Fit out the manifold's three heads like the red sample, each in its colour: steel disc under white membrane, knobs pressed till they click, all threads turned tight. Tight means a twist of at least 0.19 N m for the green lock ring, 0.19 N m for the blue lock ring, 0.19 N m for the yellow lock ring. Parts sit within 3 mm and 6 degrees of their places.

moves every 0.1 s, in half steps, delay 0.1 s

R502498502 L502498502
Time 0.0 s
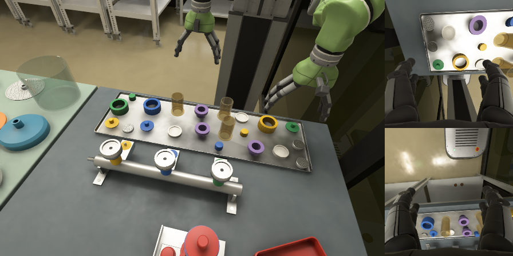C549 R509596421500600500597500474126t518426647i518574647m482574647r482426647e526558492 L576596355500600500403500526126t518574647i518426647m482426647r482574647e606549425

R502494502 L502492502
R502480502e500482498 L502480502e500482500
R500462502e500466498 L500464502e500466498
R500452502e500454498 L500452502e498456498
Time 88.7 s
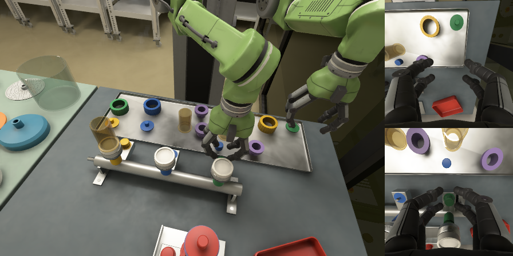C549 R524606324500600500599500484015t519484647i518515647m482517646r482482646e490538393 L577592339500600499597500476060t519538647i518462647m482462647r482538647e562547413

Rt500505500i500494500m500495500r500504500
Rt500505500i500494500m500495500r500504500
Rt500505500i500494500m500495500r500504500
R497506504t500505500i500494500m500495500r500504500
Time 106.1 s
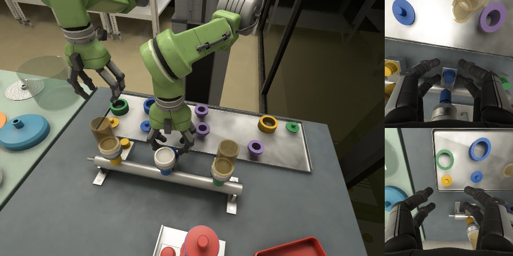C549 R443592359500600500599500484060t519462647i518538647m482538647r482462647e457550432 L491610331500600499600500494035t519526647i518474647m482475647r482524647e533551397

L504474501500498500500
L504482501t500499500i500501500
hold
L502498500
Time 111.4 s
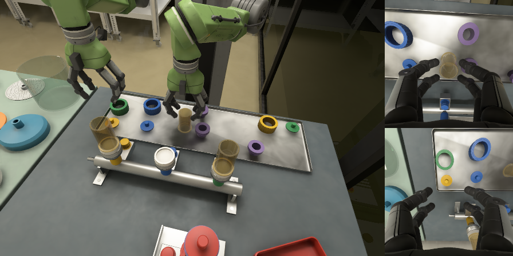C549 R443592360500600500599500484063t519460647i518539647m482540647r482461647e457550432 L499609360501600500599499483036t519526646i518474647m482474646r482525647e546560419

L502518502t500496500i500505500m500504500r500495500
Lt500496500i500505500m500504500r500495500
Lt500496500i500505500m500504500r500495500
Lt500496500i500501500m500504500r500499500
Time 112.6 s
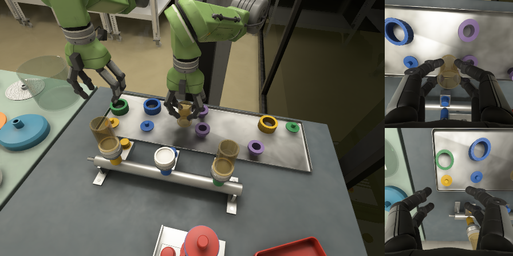C549 R443592360500600500599500484066t519459647i518541647m482541647r482460647e457551433 L499602356500600499599500483018t519517646i518483646m482483646r482517646e543557414

R537514528500478500500 L478422408
R553518540500468500500 L477424401
R566520548500460500500 L478432399
R571520553500458500500 L479442402
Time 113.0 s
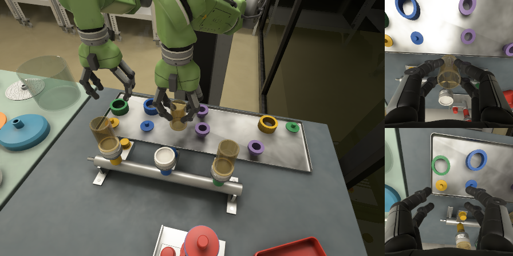C549 R450595365500600500600500499066t519459647i518541647m482541647r482460647e459552439 L495588339500600500599500483018t519517646i518483646m482483646r482517646e535548401

R572522556500456500500 L481458406e466438419
R569522553500458498500 L480474416
R560520545500464498500 L486490438
R546520534500472498500 L492502462
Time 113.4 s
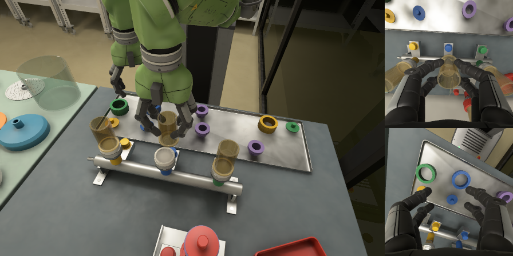C549 R465599375500600500596501529066t519459647i518541647m482541647r482460647e461554451 L490579319501600500599499483018t519517646i518483646m482483646r482517646e528535384

R528516522500484498500 L495510485
R514512511500492500500 L498512498
R505506505500498500500 L502508502
hold
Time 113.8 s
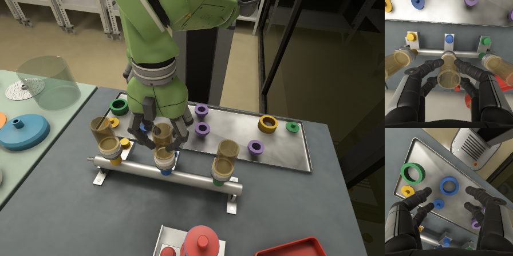C549 R471603380500600500590500543066t519459647i518541647m482541647r482460647e460555455 L489581313500600500599500483018t519517646i518483646m482483646r482517646e526533380

hold
hold
L500506502
L500512502
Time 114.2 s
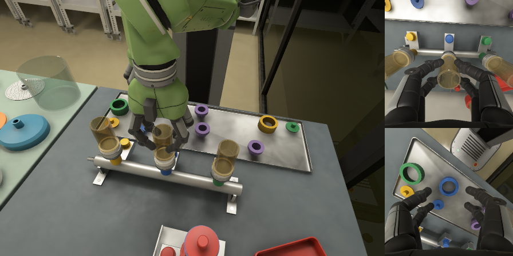C549 R471603380500600500590500543066t519459647i518541647m482541647r482460647e460556455 L489582313500600499599500483018t519517646i518483646m482483646r482517646e526533380

L500514502
L502510502
hold
hold
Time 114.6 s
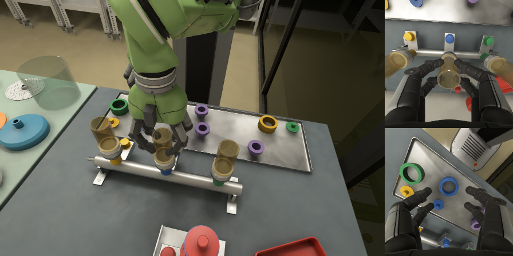C549 R471603380500600500591500543066t519459647i518541647m482541647r482460647e460556455 L489584313500600499599500483018t519517646i518483646m482483646r482517646e526534380

R502528502t500503500i500497500m500497500r500503500 Lt499493498i500512496m500511497r500488496
R502558502t500505500i500495500m500495500r500505500 L502500502500502500500t500498499i500504499m500504499r500496499
R502576500t500505500 Lt500501500i500499500m500499500r500501500
R500574500t500505500i500495500m500495500r500505500 Lt500501500i500499500m500499500r500501500
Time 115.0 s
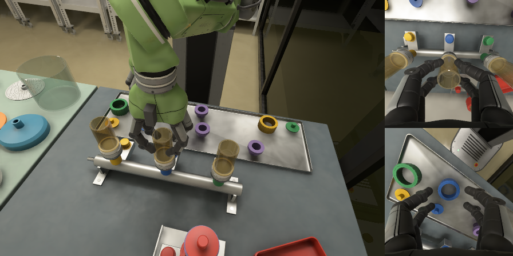C549 R471611380500600500590500543059t519463647i518538647m482538647r482462647e460558456 L489584313500600499598500482020t519518646i518482647m482482646r482518646e526534380

R500556502t500505500i500495500m500495500r500505500 Lt500502500i500499500m500498500r500501500
R501534504t500505500i500495500m500495500r500506500 L502498502t500502500i500498500m500498500r500502500
R502514502t500505500i500494500m500495500r500506500 L502486502t500506500i500493500m500494500r500507500
Rt500505500i500494500m500494500r500506500 L502470502t500512500i500486499m500487500r500514499
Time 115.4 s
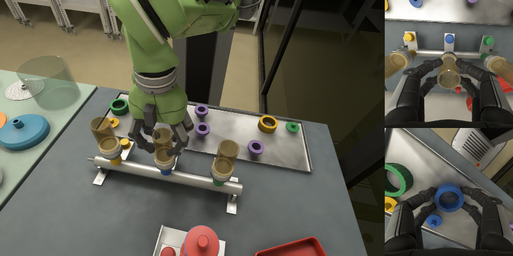C549 R471622380500600500591500542048t519468647i518533647m482533647r482468647e460561456 L489584313500600499598500482025t519520646i518480647m482480646r482520647e526534380

Rt500505500i500494500m500494500r500506500 L502452500t500516501i500482500m500483501r500518500
Rt500503500i500495499m500496499r500505499 L502442502t499513500i500486500r500514500
Rt500507498i500489497m500490497r500512497 L504442503i500493500m500492500r500507500
R502496502t500511496i500483495m500483495r500518494 L511454508
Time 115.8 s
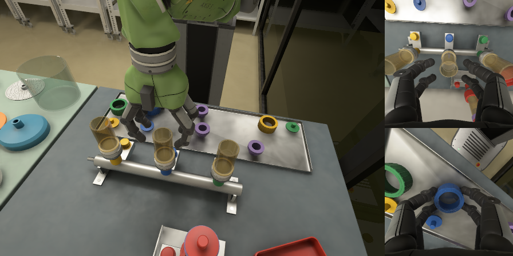C549 R471622380500600500591500543044t519471647i518530647m482530647r482470647e460561457 L489573313500600499598500482059t518537646i518463647m482463647r482537646e526529379

R502484502t500512496i500482495m500482495r500519494 L531474519t500501500
R502468500500498500500 L555492530
R504452491500486500500r500517495 L579512543
R509440477500470500500 L597526555
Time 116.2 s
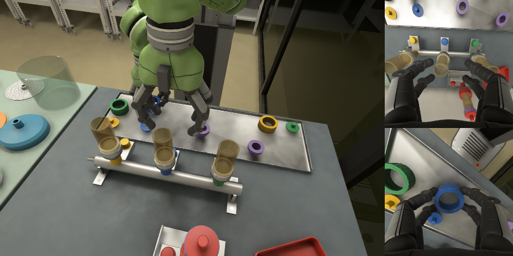C549 R471617380500600500590500544042t519472646i518530647m482530646r482472647e460561457 L496570317500600499598500482060t518538646i518462646m482462646r482537646e530530382

R515432456500444500500 L606538559
R519426437500418500500 L606544559
R523420419500400500500 L607552557
R524418413500390502500 L605556556502498498500
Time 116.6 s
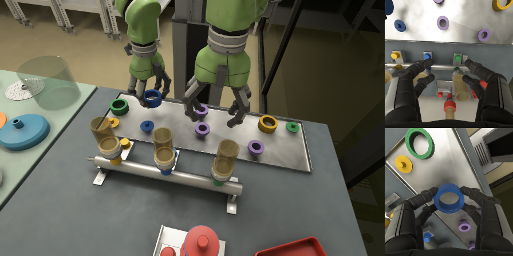C549 R474603370500600500561500579042t519472646i518530647m482530646r482472647e461556447 L518578329499600498598500482060t518538646i518462646m482462646r482537646e542539396

R524416413500388502500 L599554555
R522416415500386500500 L590548551
R522420415500386500500 L567542540
R522424415498386500500 L541534527
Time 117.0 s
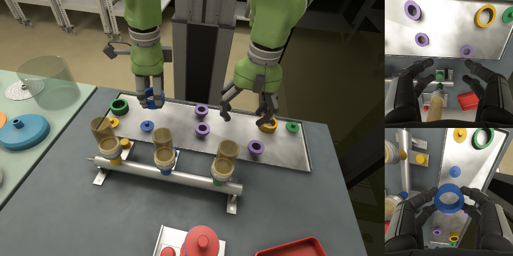C549 R479586351500600501485499599042t519472646i518530647m482530646r482472647e465543427 L537588340499600499599501483060t518538646i518462646m482462646r482538646e552548411

R522432415498388500500 L520520512
R522440415498388500500
R522454415500386500500
R522464415500386500500
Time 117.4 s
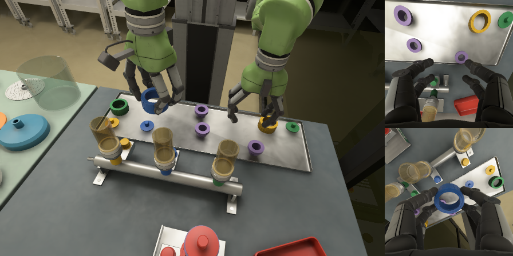C549 R484572333499600500418499557042t519472646i518530647m482530646r482472647e469527409 L541592342500600499599500483060t518538646i518462646m482462646r482538646e554551415

R522478421498394498500e516452424
R521488429496404497500e514474431
R515500448498428500500e510490449
R507506467498454500500
